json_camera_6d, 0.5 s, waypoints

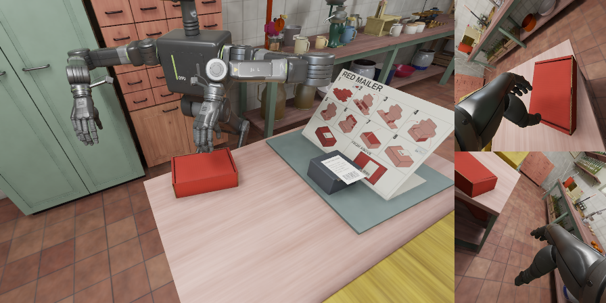R -495 -68 882, 7 83 56, 26 53 -81, 96, tips 15 -12 123, 21 106 124, 4 106 125, -12 107 122, -28 101 104. L -54 -32 769, 26 76 59, 60 -60 52, 58, tips 15 -11 124, 21 -83 125, 4 -83 125, -13 -84 122, -27 -86 109. Base. Camera 1430, -4 -78 -62
{"right": {"position": [-0.495, -0.068, 0.882], "rotation": [0.963, -0.198, 0.181, 0.260, 0.525, -0.810], "gripper": 0.096, "thumb": [0.015, -0.012, 0.123], "index": [0.021, 0.106, 0.124], "middle": [0.004, 0.106, 0.125], "ring": [-0.012, 0.107, 0.122], "little": [-0.028, 0.101, 0.104]}, "left": {"position": [-0.054, -0.032, 0.769], "rotation": [-0.754, -0.222, 0.618, 0.604, -0.605, 0.519], "gripper": 0.058, "thumb": [0.015, -0.011, 0.124], "index": [0.021, -0.083, 0.125], "middle": [0.004, -0.083, 0.125], "ring": [-0.013, -0.084, 0.122], "little": [-0.027, -0.086, 0.109]}, "base": [0.000, 0.000, 0.000]}

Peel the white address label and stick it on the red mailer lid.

{"right": {"position": [-0.494, -0.069, 0.882], "rotation": [0.963, -0.198, 0.181, 0.260, 0.525, -0.811], "gripper": 0.096, "thumb": [0.015, -0.012, 0.123], "index": [0.022, 0.106, 0.124], "middle": [0.004, 0.106, 0.125], "ring": [-0.012, 0.107, 0.122], "little": [-0.028, 0.104, 0.102]}, "left": {"position": [0.133, -0.011, 0.721], "rotation": [-0.971, -0.080, 0.225, 0.190, -0.830, 0.525], "gripper": 0.058, "thumb": [0.015, -0.011, 0.124], "index": [0.021, -0.083, 0.125], "middle": [0.004, -0.084, 0.125], "ring": [-0.013, -0.083, 0.122], "little": [-0.027, -0.085, 0.109]}, "base": [0.000, 0.000, 0.000]}
